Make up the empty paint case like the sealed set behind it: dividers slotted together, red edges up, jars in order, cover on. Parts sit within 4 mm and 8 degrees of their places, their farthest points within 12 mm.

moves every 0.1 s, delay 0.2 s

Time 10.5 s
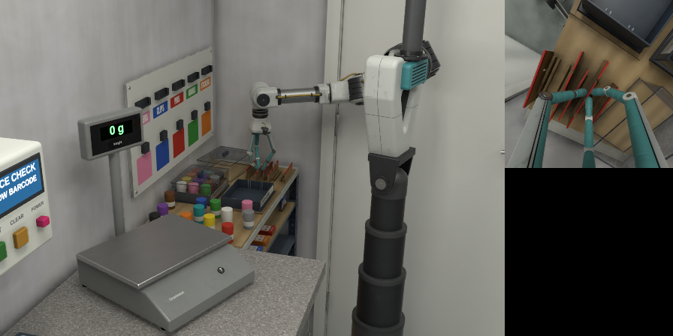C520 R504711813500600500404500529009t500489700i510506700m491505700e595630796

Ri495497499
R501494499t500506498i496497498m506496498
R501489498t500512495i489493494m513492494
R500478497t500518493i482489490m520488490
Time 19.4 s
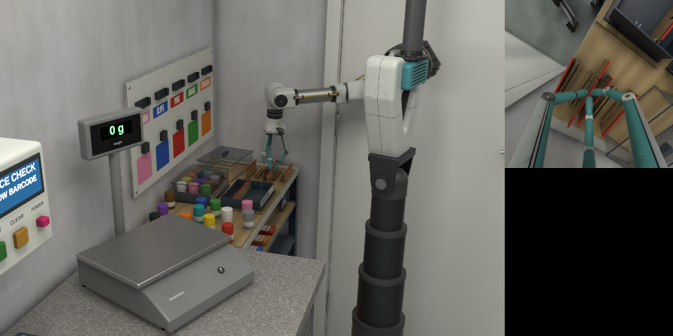C520 R516711812497600501403496525005t500492701i508505700m493505700e610630799

R500477497t500513496i491494495m513492495
R498468494t500518493i484490491m520488491
R494464482t500518492i482488490m520487490
R490466468500501499500t500517493i482487491
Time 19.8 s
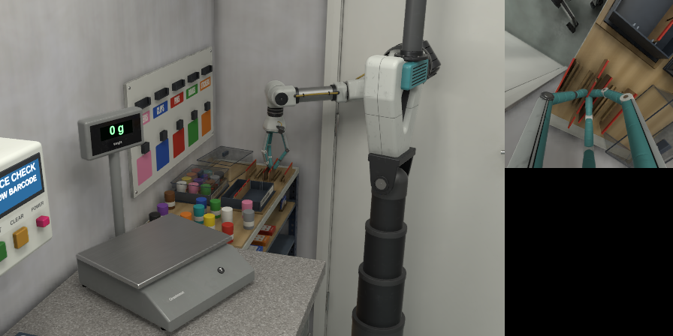C520 R516708812497600501403496525002t500492700i505504699m494504699e610629799

R485476452
R481485442500502499500e479504495
R480493437
R480496435
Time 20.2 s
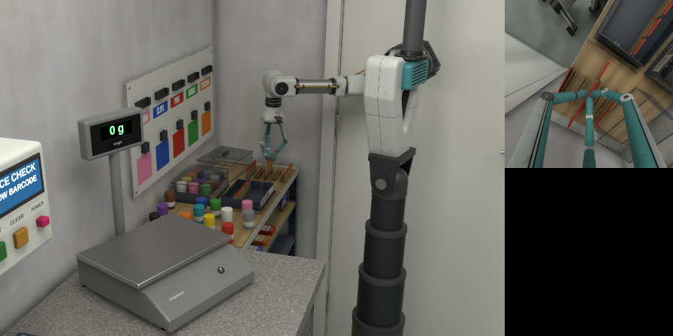C520 R514698804497600501403497526000t500494699i504504699m495504699e608627800

R480498435500501499500
R480498435499501499500i483486491m518486491
R480499436
R481499438499501500500
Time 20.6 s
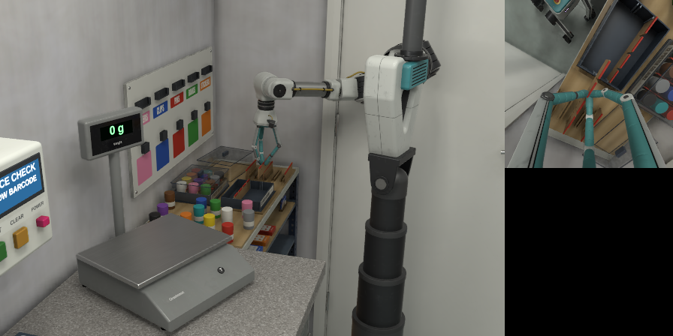C520 R507696783497600501404497527000t500494699i504504699m495504699e599630797

R483501445500502500500
R486504454e475508486
R490507468
R494508481
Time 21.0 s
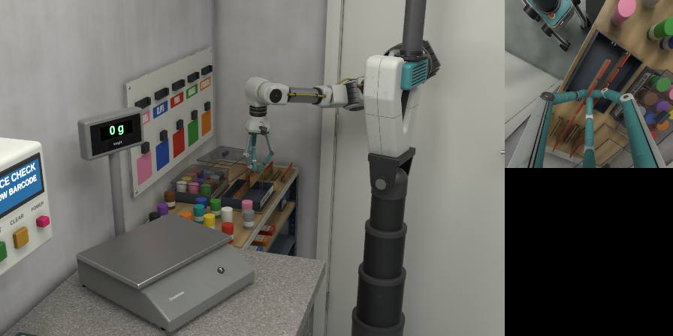C520 R500696762498600500404498529000t500493699i504504699m496504699e588635791

R498506492
R500503496m517485491
hold
hold
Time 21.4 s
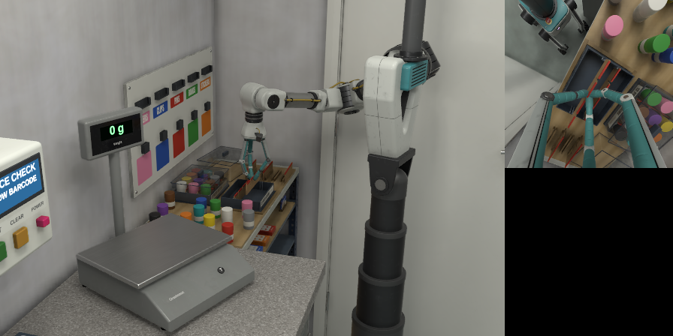C520 R497699754498600501404498529000t500493699i504504699m496504699e583637788

hold
R501500499499501499500i484486491
R501501498498501498500
R501503498
R500505498499500498500
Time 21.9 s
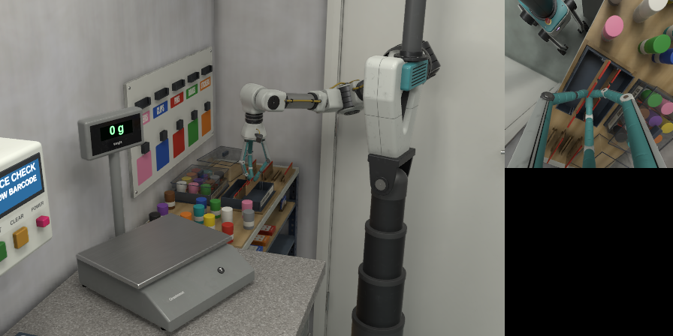C520 R497699754498600500404498530000t500493699i504504699m495504699e583637788

R501505499
R501505499
R501504500
R501504501
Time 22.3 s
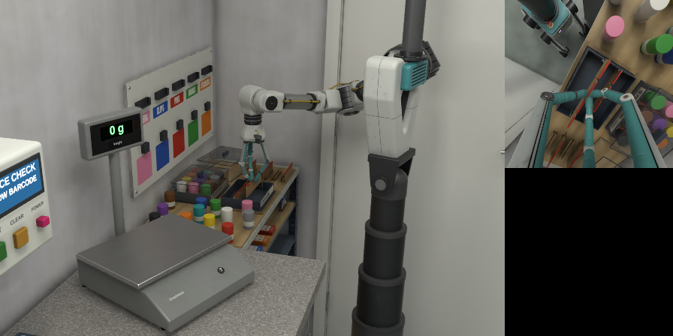C520 R498701754501600498405501530000t500493699i504503699m495504699e582638787

R501504501
R500506500i485485491m516485491
R500508498502500500500
R499509496503500500500
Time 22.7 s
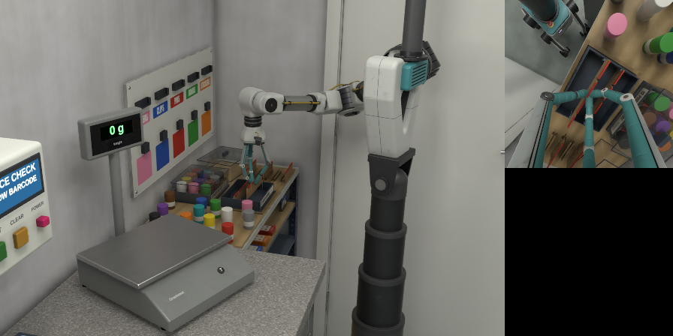C520 R498703754501600498405501530000t500493699i504503699m495504699e583638787

R499511496503500500500
R500512496
R500512497502500499500
R500509498
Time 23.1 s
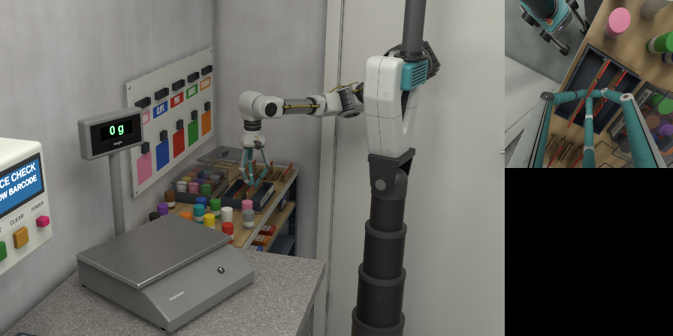C520 R498706754501600501405501530000t500493699i504503699m495503699e582639786

R500505498501500500500
hold
R501500499
hold
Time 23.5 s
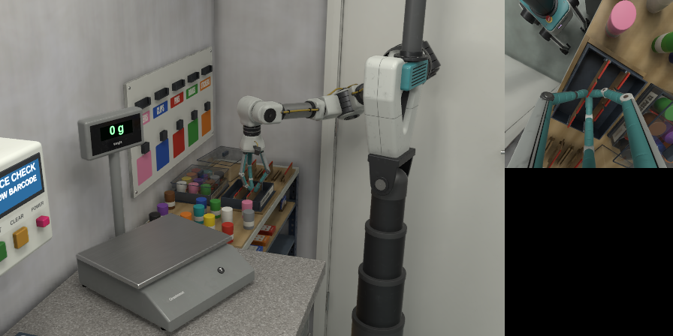C520 R498710754502600502405501530000t500493699i504503699m495503699e582641785

hold
hold
Rt500513495i489489494m512488493
R500500499t500504498i496496498m504496498
Rt500499500i501500500m499500500
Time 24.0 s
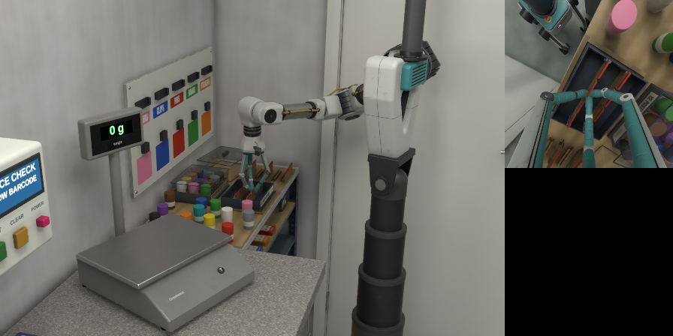C520 R498710754501600502405501530000t500493699i504503699m495503699e582641785

Rt500499500i501501500m499501500
Rt500499500i502501500m498501500
R501498498t500499500i502501500m498501500
R501494498t500495500i506503500m494503500
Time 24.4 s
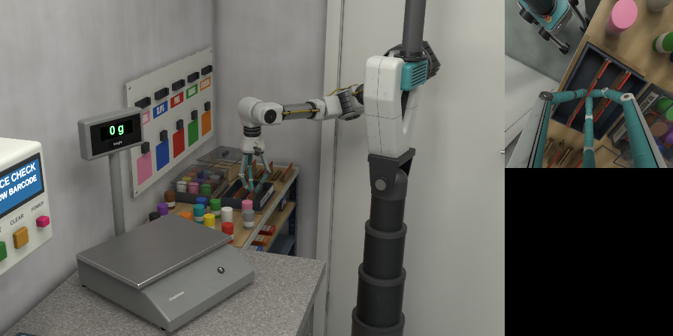C520 R498710754501600502405501530003t500490699i505504699m494504699e582641785

R501488499t500494500i506503500m494503500
R500482503t500496500i505502500
R500478509501500501500
R500481524502500503500
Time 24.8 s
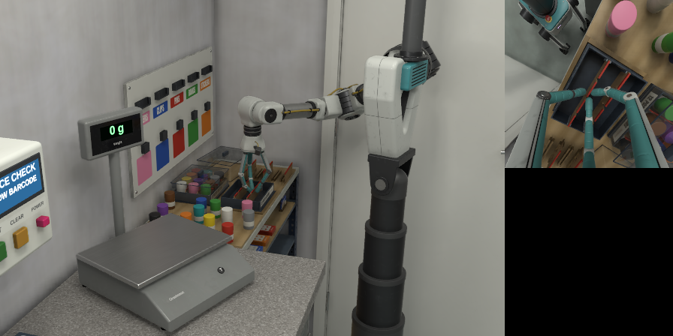C520 R498709754501600502405501530014t500485699i510507699m489507699e582641785

R500486539503500504500
R500492554503500505500
R499496563503500505500
R499498567503500506500
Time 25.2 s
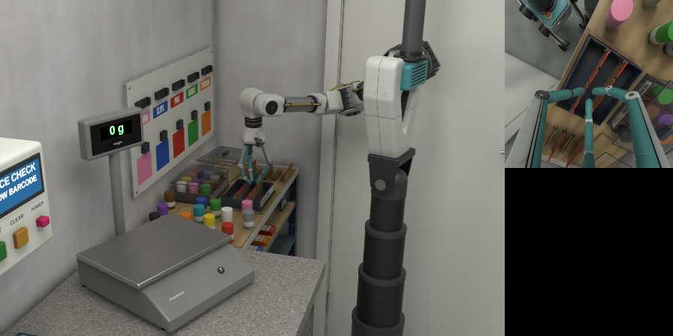C520 R498703761499600504405498530018t500484699i513507699m487508699e585638788

R500499568504500506500e523486515
R500498568504500506500
R500498568504500506500
R499499568503500505500
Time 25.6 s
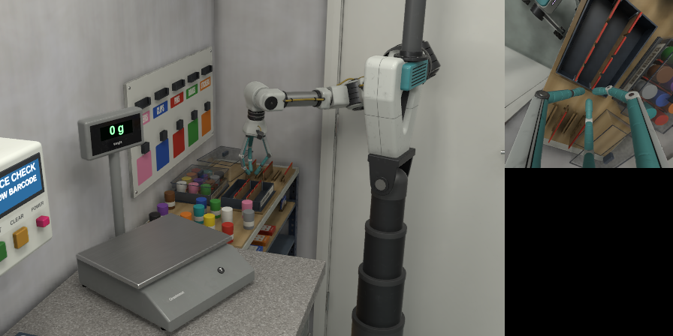C520 R497703783493599507405491530018t500484699i513507699m487508699e592634793

R499500566504500505500
R500502559504500505500
R500505549504499506500
R500507533504499506500
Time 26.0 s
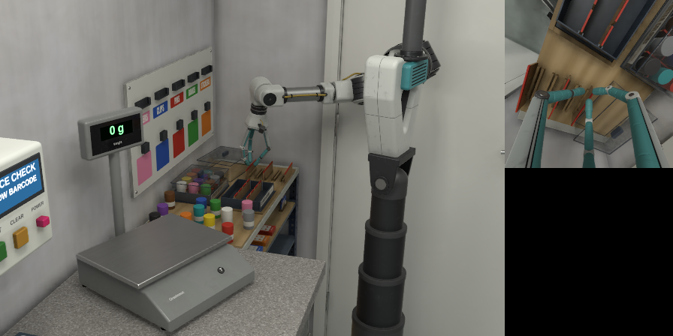C520 R496702804488599510406485529018t500484699i513507699m487508699e597630797

R501508519503500505500
R501506507
hold
R500500499501500501500
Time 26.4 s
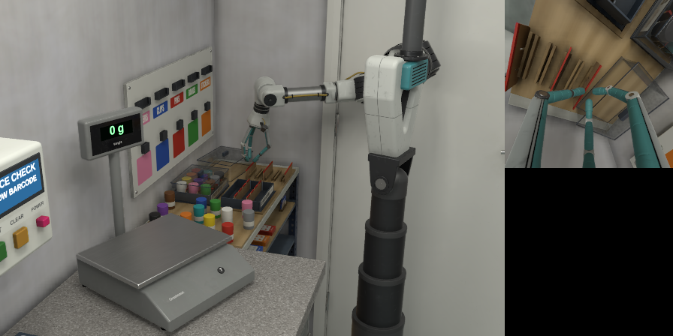C520 R496705821481597514407477528018t500484699i513507699m487508699e601630797

hold
hold
hold
R500501498t500501500i499499500m501499500
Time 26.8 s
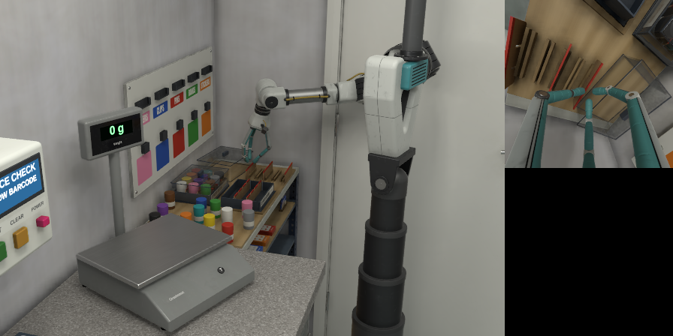C520 R496706822479597515407476528018t500484699i513507699m487508699e602630797

R500504498t500507498i492495498m508495498
R500509498t500502500i499499500m501499500
R501512498t500507498i492496497m508495497
R501512498t500498501i504502501m496502501
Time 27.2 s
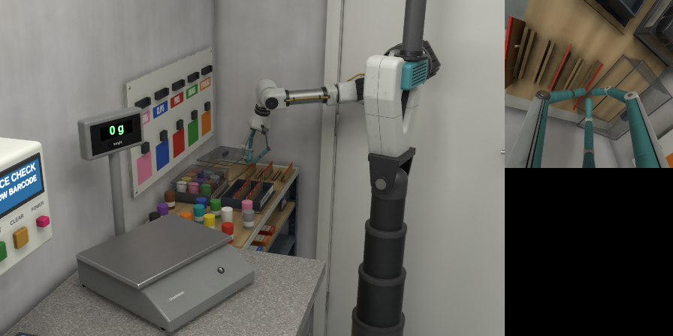C520 R496707821479597515407476528009t500488698i509505698m491505698e602631797

R501510498
Rt500496502i506503503
R500502499m498501501
Rt500499500
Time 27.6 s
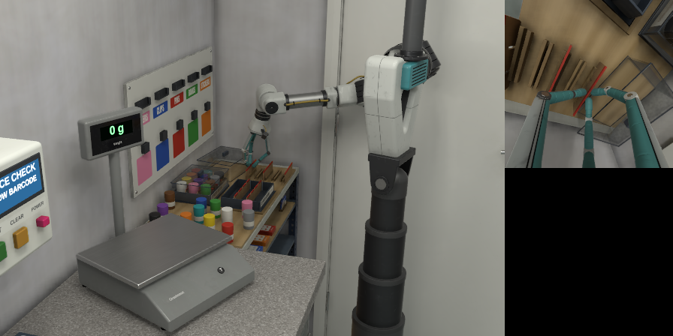C520 R496711821479597515407476528013t500487699i511506699m489506699e601632796

hold
hold
Rt500503500i497498499m502499500
R501498498t500505500i494497499m504498500
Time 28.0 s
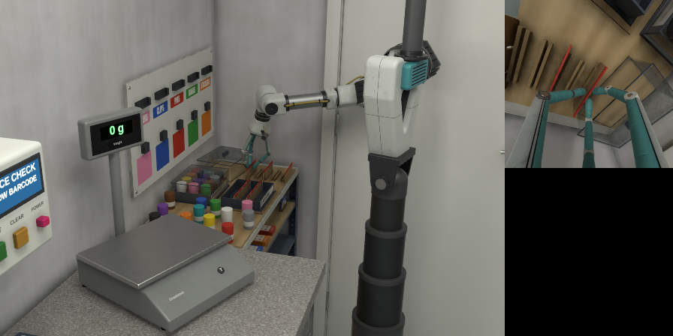C520 R496712821479597515407476528015t500486700i512507700m488507699e601633796

Rt500505500m504498500
Rt500505500i496498500m504498500
Rt500501500i496497500m504497500
R501498499i496497500m504497500
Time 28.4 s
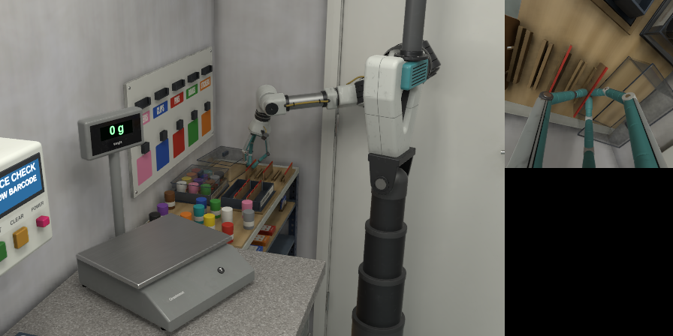C520 R496712821479597515407476528007t500490700i508505699m491505700e601633796

R501494499t500499500i495497500m505497500
R501487499t500505498i496497498m504497498e500493504
R500475498t500512496i489493494m511493494e501488506
R500465497500499500500t500518493i482489490m518489490
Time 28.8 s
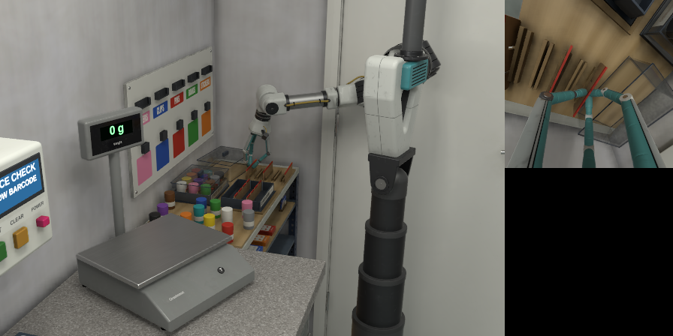C520 R496711821479597515407476528003t500489700i505504700m494504700e602633796

R499462490500495499500t500518493i480488490m520488490
R499464483501491498500
R498474472501485496500
R497482465501480495500
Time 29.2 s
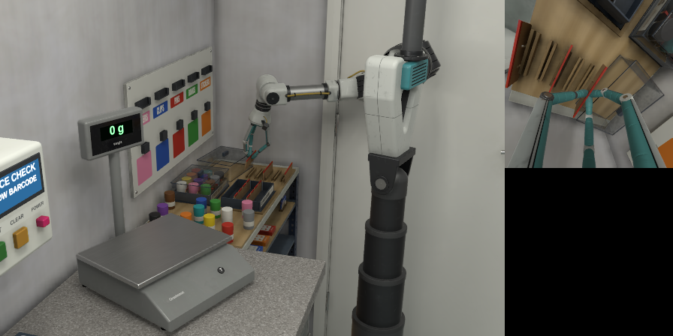C520 R496702821479597515407476527000t500492699i504503699m496503699e602628798

R496491460501477495500
R496495458501476496500
R497498458501476496500
R497498458501476496500
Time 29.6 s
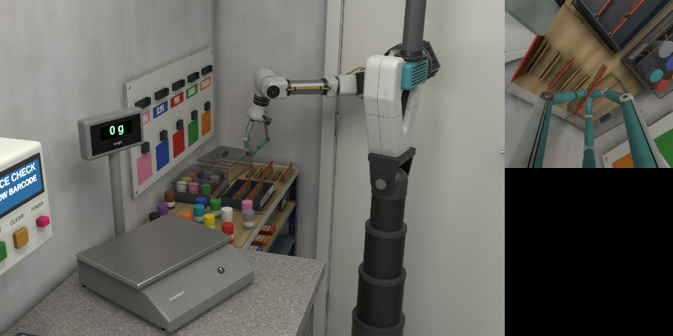C520 R495695811481597512402480507000t500492699i504503699m496503699e601626799

R496499457501476496500
R496499457501476496500e489499498
R496499457500476497500e488498498
R496498458500476497500e489497498
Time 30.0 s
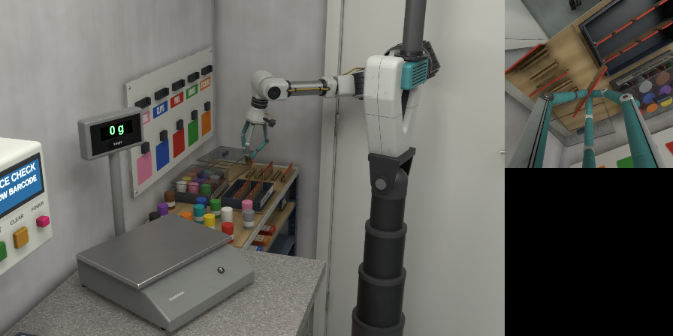C520 R494695797482598508403484479000t500492699i504503699m496503699e598626798

R496498458500476497500
R496498457500476498500
R497499458500476498500
R497499458500476498500
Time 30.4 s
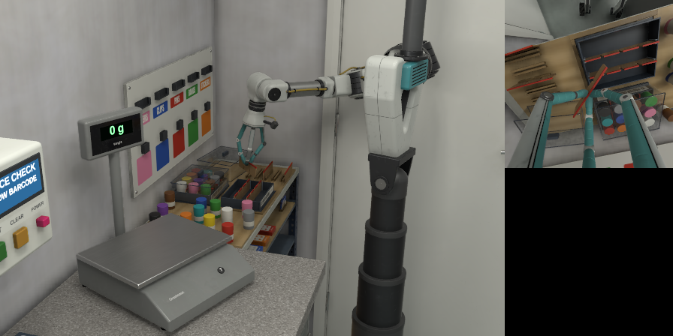C520 R492695782484599504413488453000t500492699i504503699m496503699e594625797

R497498458500476498500
R496498458500476498500
R496499457500476499500
R496500458500476499500
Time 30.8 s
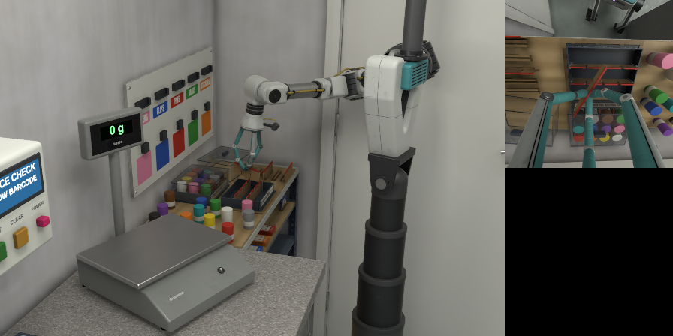C520 R491695767486599500431490428000t500492699i504503699m496503699e589626796

R496502458500476500500
R497504461499477500500
R497507469499480500500
R499508480499483500500
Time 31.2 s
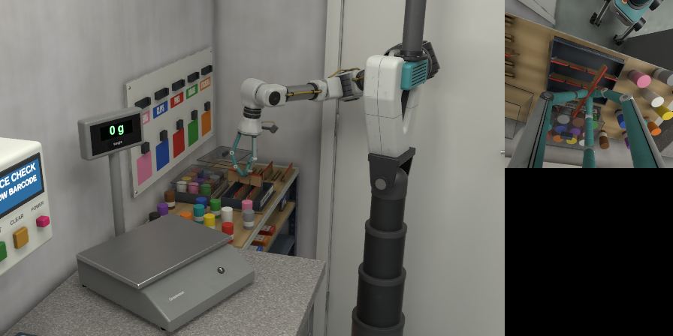C520 R490695755488599497451491413000t500492699i504503699m496503699e583627793

R500507490
R500503496500495500500
hold
R500499499
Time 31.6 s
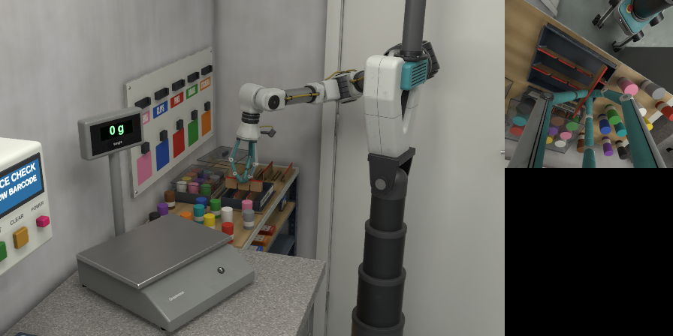C520 R489698746489599493471490405000t500492699i504503699m496503699e580628791

hold
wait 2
R502501497504500501500
R503503496508500502500
R503506495508500502500
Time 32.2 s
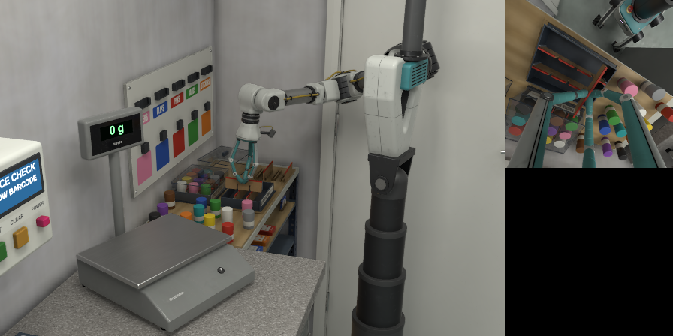C520 R489698746489599493471490405000t500492699i504503699m496503699e580628791

R501508497
R500508498
R500506499
R501505498
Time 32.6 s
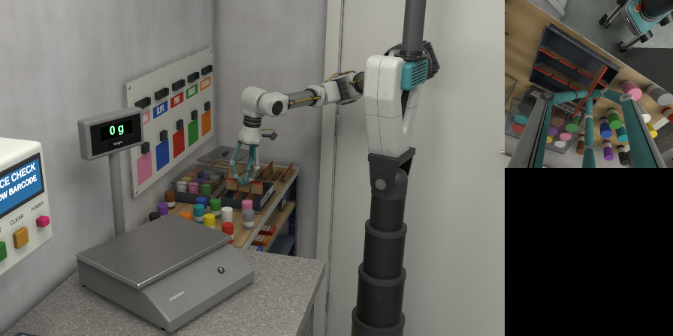C520 R490700746487599500471496404000t500492699i504503699m496503699e579629790

R502504498
R502505498
R501506499500500499500
R499506499499500497500e496498499
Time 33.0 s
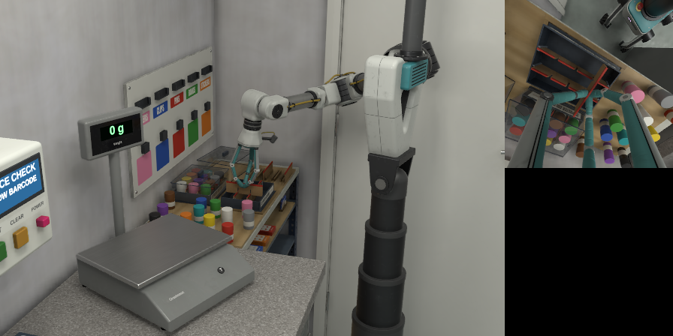C520 R490702746487599501471497404000t500492699i504503699m496503699e579630790

R498505499499500496500
R498503499499500496500
hold
hold
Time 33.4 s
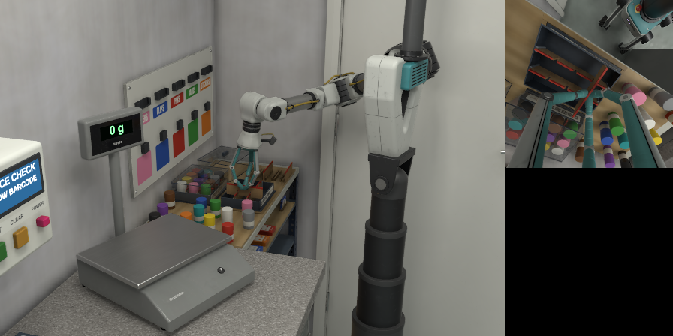C520 R490704746489599500471497404000t500492699i503503699m496503699e578630789

hold
R501501499500499501500
R501503499500498502500
R501507499
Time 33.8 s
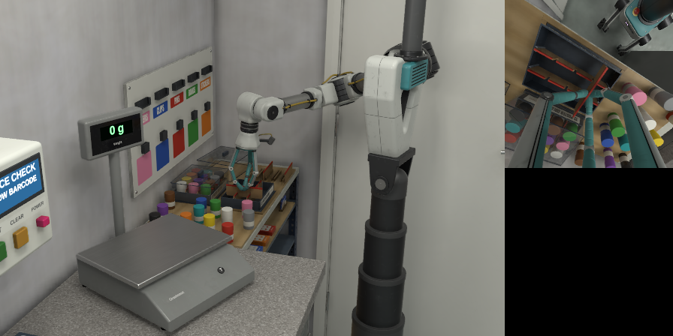C520 R490705746491600499471497404000t500492699i504503699m496503699e577629789

R500511498
R500514498
R500513498
R501509499
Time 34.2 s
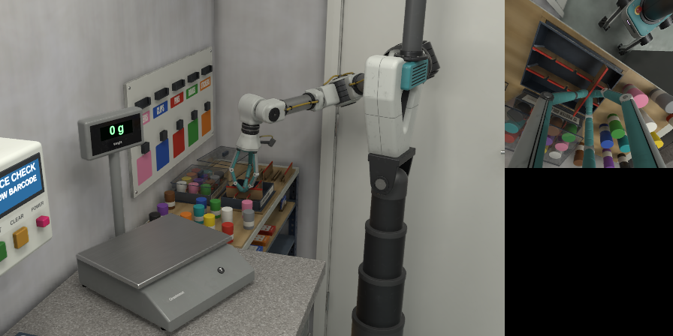C520 R490707746490599499473496404000t500492699i503503699m495503699e578630789

hold
hold
hold
hold
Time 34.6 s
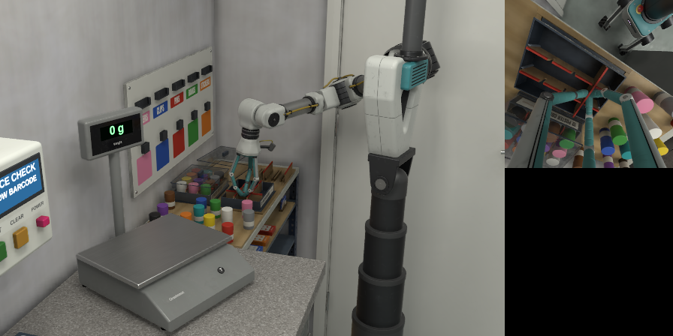C520 R490710746490599499473496404000t500492699i504503699m496503699e579632788

hold
R500499498t500512495i486491493m515491493
Rt500504499i495497498m505497498
Rt500499500i501500500m499500500
Rt500499500i501501500m499501500
R500497499t500499500i501501500m499501500
R500495499t500498500i502501500m498501500
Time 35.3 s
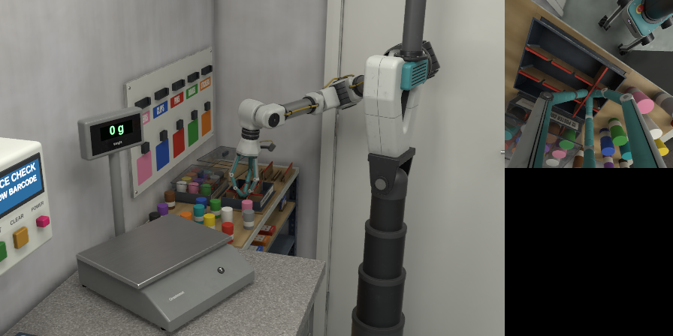C520 R490711746490599499473496404002t500491699i505504699m494504699e579632788

R500491499t500495500i506503500m494503500
R500488499t500494500i507503500m494503500
R501482502500502500500t500497500
R503479507500504500500m498501500
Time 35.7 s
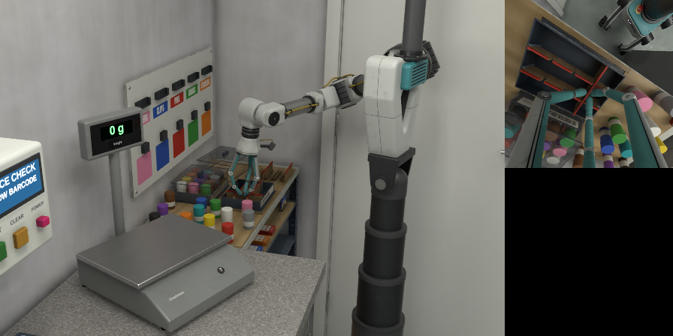C520 R490709746490599499473496404008t500488699i507506699m492505699e579632788

R506481516499510499500i501500500m499500500
R509486525499515499500
R510492532498520498500
R511496535498522498500
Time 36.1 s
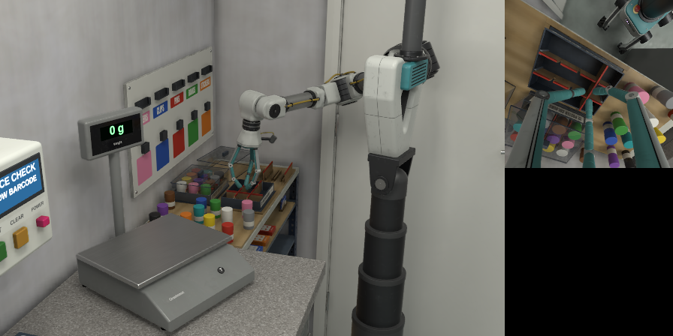C520 R490704748490599499469496405018t500485699i513508699m487508699e580629790

R511498535498523498500
R512499535498523498500
R512499535499523498500
R512499535499524498500
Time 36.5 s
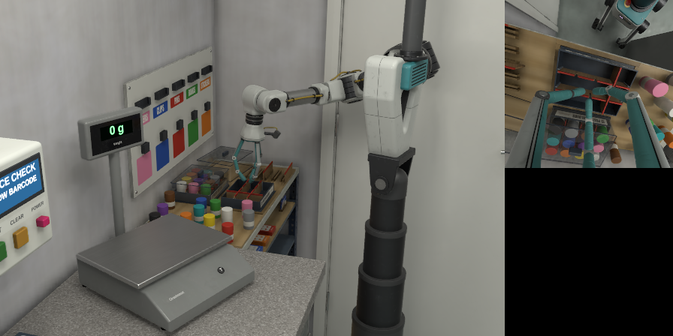C520 R494702761492600499444494417018t500485699i513508699m487508699e586628793

R511499535499524498500e516495508
R511499535499523498500
R511498535499523499500
R511499535499523499500
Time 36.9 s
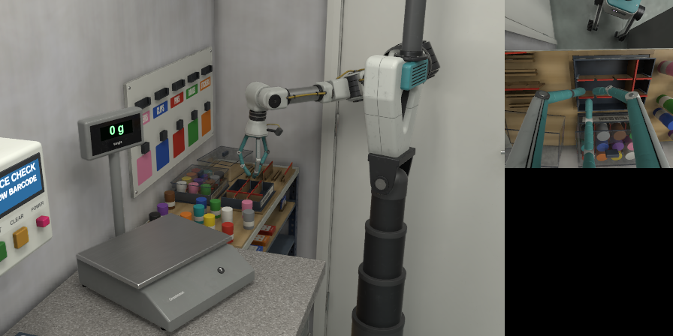C520 R498702773494600499423495436018t500485699i513508699m487508699e591628796

R512499535499523498500
R512499535499523498500
R511499535500523498500
R512499535500523498500
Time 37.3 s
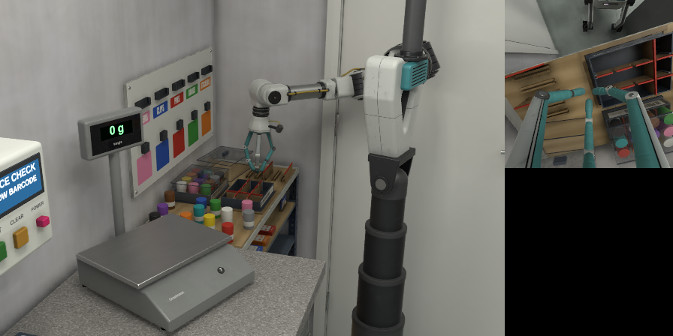C520 R502702786495600499409495459018t500485699i513508699m487508699e596626798

R511499535500523498500
R512499535500523498500
R511500534500523499500
R512500534500523499500
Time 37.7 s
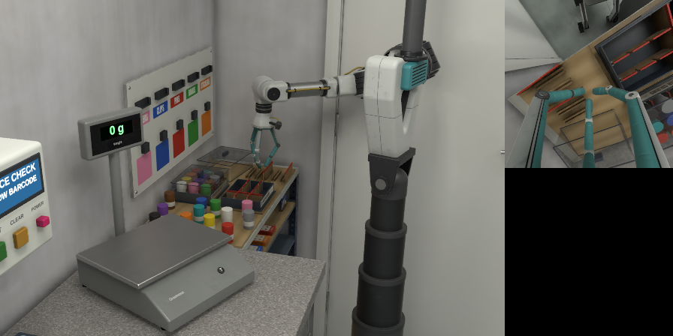C520 R506702798497600499401497485018t500485699i513508699m487508699e600626799

R512503534500523499500
R511505531500523498500e503497502
R507507524501520498500
R504507515501516499500
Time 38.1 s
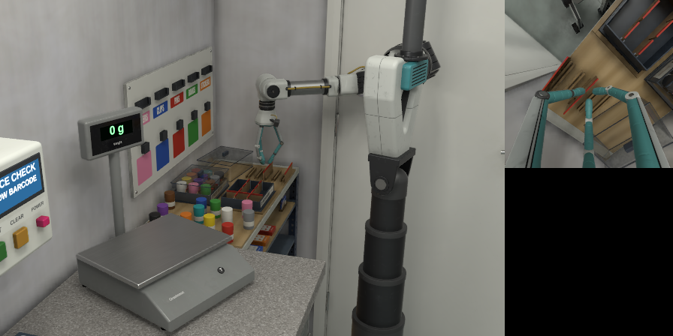C520 R510703810499600499401499512018t500485699i513508699m487508699e602625800

R502505506501510500500
hold
R501500499
hold
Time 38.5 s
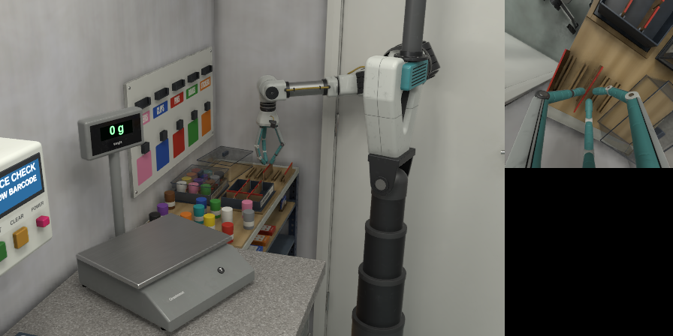C520 R512706816500600500404500529018t500485699i513508699m487508699e602625800

hold
R500501499
R500504499
R500510499
R500513499
R500513498
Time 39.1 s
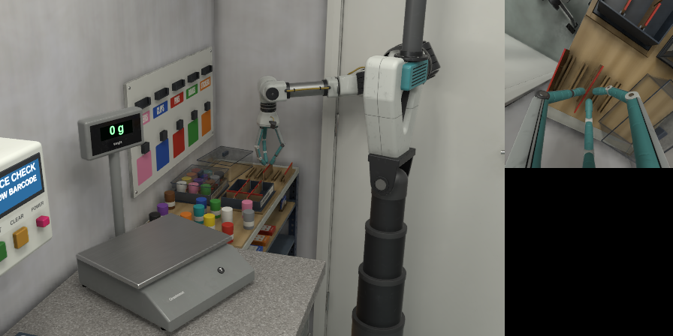C520 R512707816500600500405500530018t500485699i513508699m487508699e602626800

R500510498
hold
hold
hold
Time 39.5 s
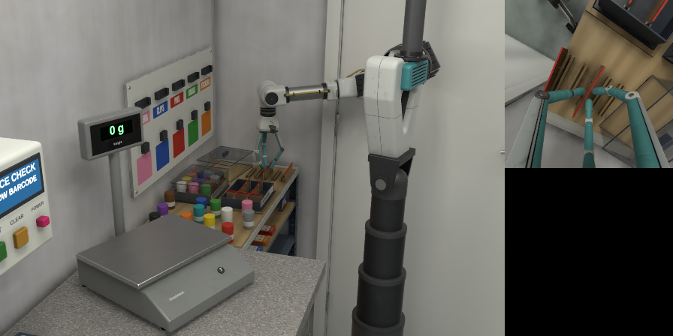C520 R512711816500600500405500530018t500485699i513508699m487508699e602627799

hold
R501499499t500505500i496497500m504498500
hold
Rt500505500i496498500m504498500
R501498498t500505500i496498500m504497500
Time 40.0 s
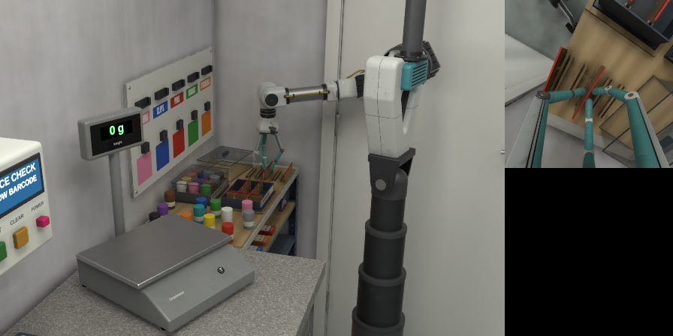C520 R512712816500600500405500530016t500486699i512507699m488507699e602628799

Ri496498500m504497500
Rt500499500i496497500m504497500
R501494499t500499500i495497500m500500499
R500487499t500503499i498498499m502499499
